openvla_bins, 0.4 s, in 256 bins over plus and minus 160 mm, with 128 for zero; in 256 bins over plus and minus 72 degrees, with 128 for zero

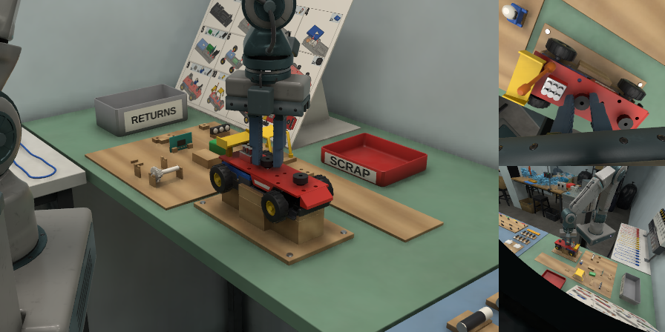R 27 -14 1002, 1 92 39, 95 11 -29, 20. Base. Camera 476, -1 -92 -39

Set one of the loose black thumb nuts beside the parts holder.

128 128 128 127 45 93 1 128 128 128
